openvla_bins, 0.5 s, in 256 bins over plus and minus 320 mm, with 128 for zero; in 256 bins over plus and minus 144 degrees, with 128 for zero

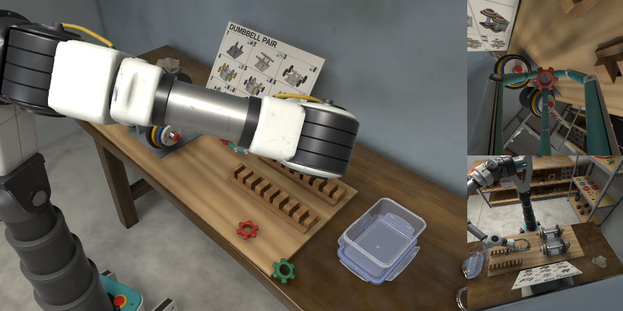R -20 -61 1134, -50 13 85, -49 77 -41, 35, tips 0 -24 198, 21 13 199, -20 12 198. Base. Camera 797, 0 -75 -66

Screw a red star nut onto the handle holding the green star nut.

131 116 138 116 116 165 29 128 128 128 128 128 128 128 128 128 128 128 128
